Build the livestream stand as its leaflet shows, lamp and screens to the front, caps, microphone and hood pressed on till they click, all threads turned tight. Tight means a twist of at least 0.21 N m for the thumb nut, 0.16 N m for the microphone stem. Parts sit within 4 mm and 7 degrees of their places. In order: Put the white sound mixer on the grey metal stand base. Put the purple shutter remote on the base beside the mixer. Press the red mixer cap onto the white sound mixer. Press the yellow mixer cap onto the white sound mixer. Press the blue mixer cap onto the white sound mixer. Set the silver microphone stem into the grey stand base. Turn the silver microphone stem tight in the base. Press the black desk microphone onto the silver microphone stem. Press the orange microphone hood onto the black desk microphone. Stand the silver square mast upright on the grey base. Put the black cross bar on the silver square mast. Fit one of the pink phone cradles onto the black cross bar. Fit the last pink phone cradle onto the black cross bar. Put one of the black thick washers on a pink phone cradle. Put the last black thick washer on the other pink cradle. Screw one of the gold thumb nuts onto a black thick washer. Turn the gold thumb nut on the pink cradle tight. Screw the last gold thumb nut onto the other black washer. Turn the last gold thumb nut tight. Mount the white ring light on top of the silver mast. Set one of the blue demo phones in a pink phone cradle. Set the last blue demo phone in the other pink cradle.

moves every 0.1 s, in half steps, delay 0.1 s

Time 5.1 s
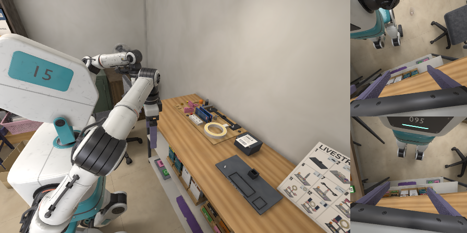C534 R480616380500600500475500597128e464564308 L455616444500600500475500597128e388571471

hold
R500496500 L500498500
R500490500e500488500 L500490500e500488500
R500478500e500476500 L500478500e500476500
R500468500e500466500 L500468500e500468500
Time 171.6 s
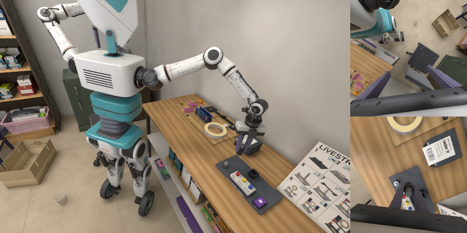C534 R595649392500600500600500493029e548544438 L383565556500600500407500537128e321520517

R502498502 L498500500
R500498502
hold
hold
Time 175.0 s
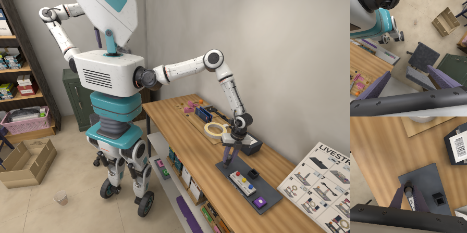C534 R581664389499600500600501497029e548545431 L384566557500600500408500539128e323520520

R500530500
R500532500
hold
hold
hold
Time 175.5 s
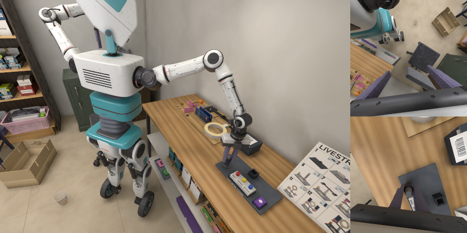C534 R581664389500600500600500497029e548546431 L383566557500600500408501539128e322520520

R500524500
R500518500
R500512500
R500506500
hold
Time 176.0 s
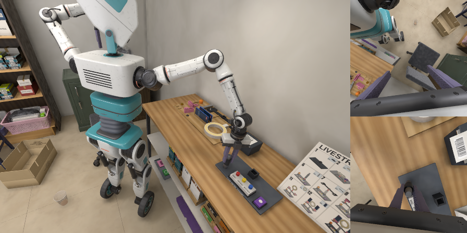C534 R581664389500600500600500497029e548545431 L384566557500600500408500539128e323520520

R500504498
hold
hold
R500500500500500500500
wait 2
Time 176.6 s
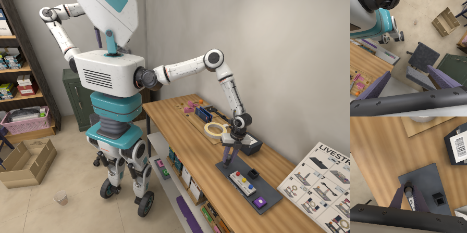C534 R581664389500600500600500497029e548545432 L384565557500600500408500539128e323520520

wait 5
R500500500500500500510
hold
hold
hold
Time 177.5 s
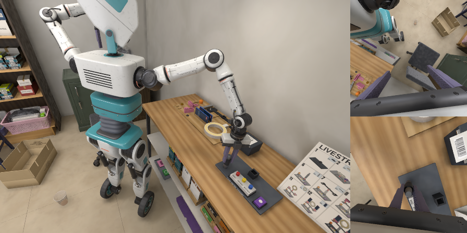C534 R581664389500600500600500497037e548545432 L384565557500600500408500539128e323520520

R500496500
R500484500
R500468500502500500500
R500446502
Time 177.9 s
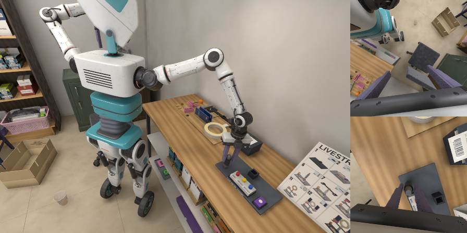C534 R581662389500600500600500497039e547544432 L384565557500600500408500539128e323520520

R505428503500500500503
R524426513500502502500
R542438523500504502506
R557466529500506500500
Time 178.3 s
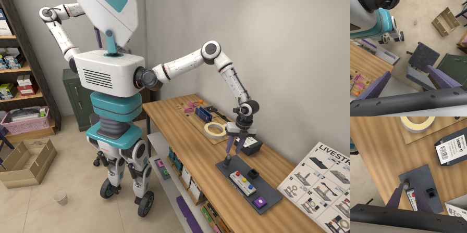C534 R585646391500600501600501496039e545538437 L384565557500600500408500539128e323520520

R559490531500506500507
R548500525
R531500517500502500500
R515500507
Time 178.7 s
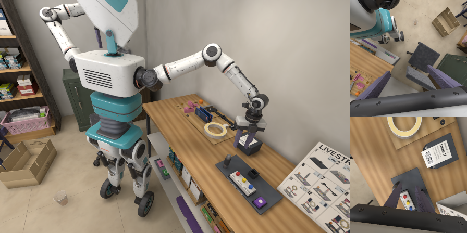C534 R596644397499600500600501492046e546541441 L384565557500600500408500539128e323520520

hold
hold
hold
B500500503
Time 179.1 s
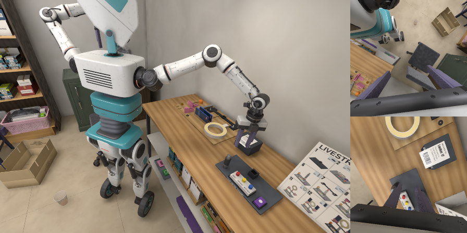C534 R597644397499600500600501492046e547542441 L384565557500600500408500539128e323520520

B500500510
B500500521
R500500502 B500500532
R499500504 L498500500 B500500541
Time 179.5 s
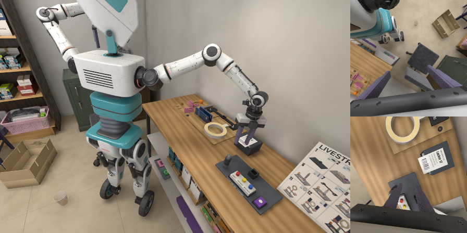C534 R599644406499600500600501496046e547542445 L380565555500600500406500534128e320520517

B500500549
R501500503 L498500499 B500500557
B500500564
B500500569
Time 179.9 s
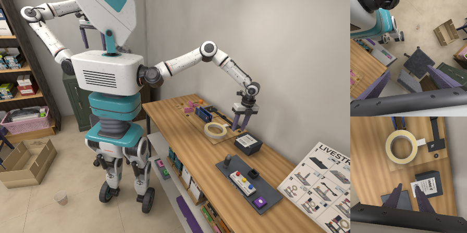C534 R604644436499600500599501513046e546542465 L363565548500600500402500519128e311520501

B500500573
L498500499 B500500576
R499500502 B500500577
B500500577
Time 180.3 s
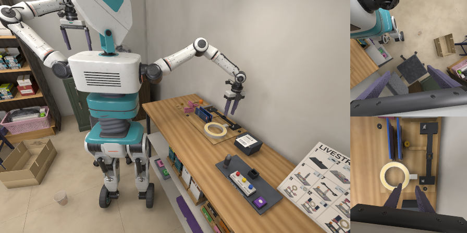C534 R603644480499600500594501535046e540542494 L342565533500600500400500496128e303520476

B500500576
B500500573
B500500568
R502500499 B500500562
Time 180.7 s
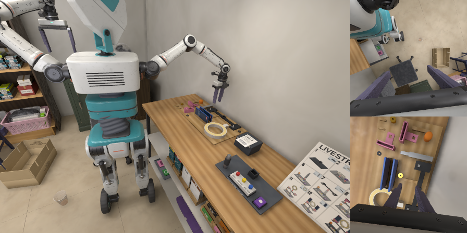C534 R591644523499600500583501556046e526542522 L325565513500600500404500473128e300520449

B500500556
L501500502 B500500548
B500500539
R501500497 B500500529
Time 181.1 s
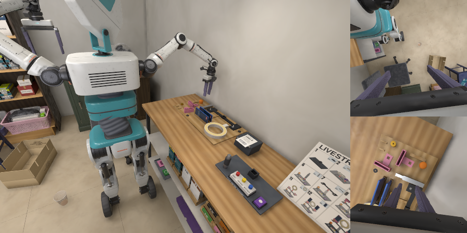C534 R577644550499600499573501569046e512542540 L316565497500600500410500457128e302520428

B500500519
R502500499 B500500509
R502500499 L501500502
hold
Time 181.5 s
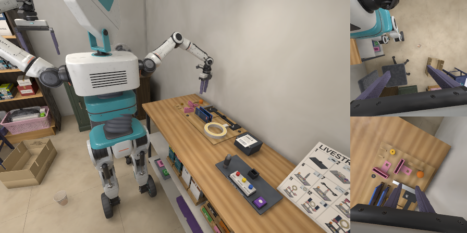C534 R572644558500600499569501572046e506542546 L314565492500600500412500453128e304520421

hold
hold
R503512514
R507526532500502500504
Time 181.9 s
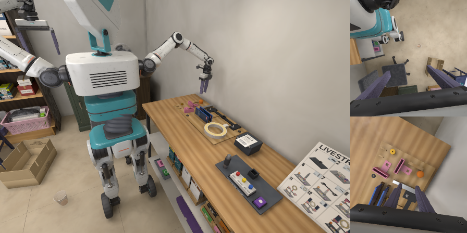C534 R572644558499600500569501572046e507542546 L314565493500600500412500453128e304520422

R510542551500504500500
R513554565502506499506
R513564561502506499500
R511566548
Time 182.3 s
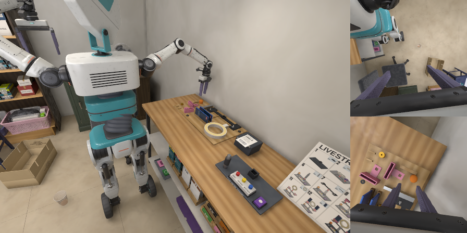C534 R574654570499600500572501570052e510551548 L314565493500600500412500453128e304520422

R507554528501502497500
R503538510
R499520503
R501506502
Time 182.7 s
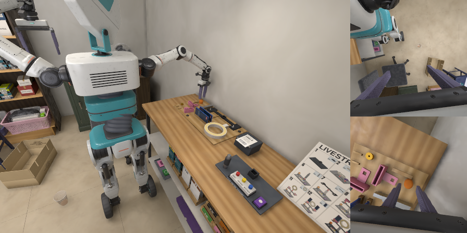C534 R575665575500600499573500569052e514562548 L314565493500600500412500453128e304520422

hold
hold
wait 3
R500510500
R499520498501500502500
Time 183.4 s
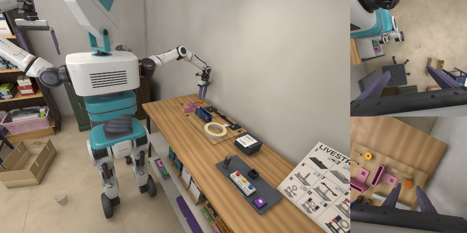C534 R575665575500600500573500569052e514563548 L314565493500600500412500453128e304520422

R499530498e515516490
R499536498e518516486
R500534500e515520490
R500530500e513520491
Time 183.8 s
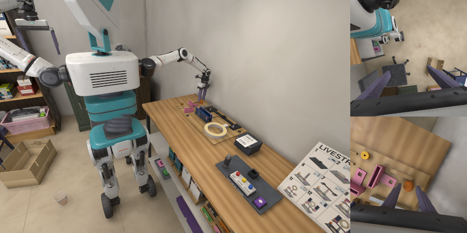C534 R575671575499600500573500569052e517566546 L314565493500600500412500453128e304520422

R500526500
R500518500
R500508500
R500502500
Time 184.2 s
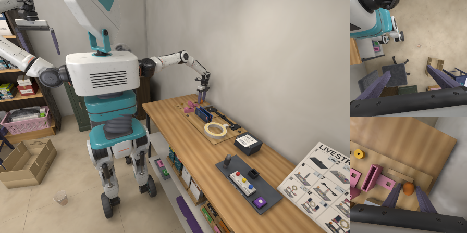C534 R575677575499600500573500569052e519570545 L314565493500600500412500453128e304520422

hold
R500500500500500500476
hold
hold
hold
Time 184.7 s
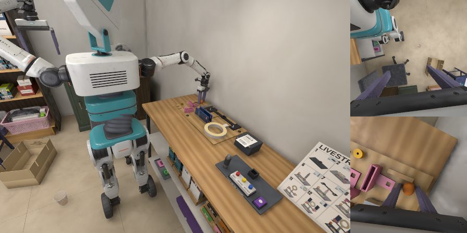C534 R575677575500600500573500569046e519570545 L314565493500600500412500453128e304520422

hold
hold
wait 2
R497480499
R497456495
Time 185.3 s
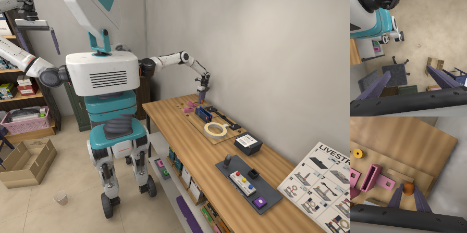C534 R575677574500600500573500569035e519570545 L314565493500600500412500453128e304520422

R493436477498502501500
R488424454498506501500
R484424434500508500500e471410497
R482430420498508501500
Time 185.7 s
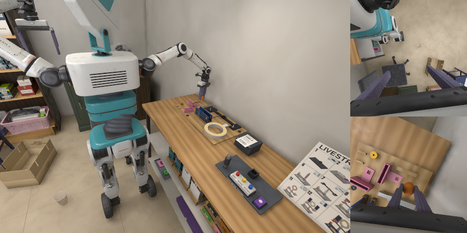C534 R573662568500600501575500567035e514557546 L314565493500600500412500453128e304520422

R481434413498508501500
R479436414498510501500
R479440419498510501500
R483446426498508501500
